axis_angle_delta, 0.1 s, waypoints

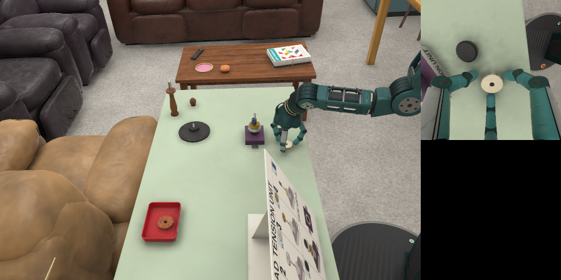R 486 21 17, 0 0 -100, -89 46 0, 53, tips 0 -35 153, 30 17 152, -30 17 152. Base. Camera 294 960 844, 36 -67 -65, -91 -41 -7

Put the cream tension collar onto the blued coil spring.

position: 0.0 0.0 0.0; rotation: 0.37 -0.93 -0.02 0.4; gripper: 4.2; thumb: 0.0 0.7 0.0; index: -0.5 -0.3 0.0; middle: 0.5 -0.3 0.0
base: -0.1 0.0 0.0
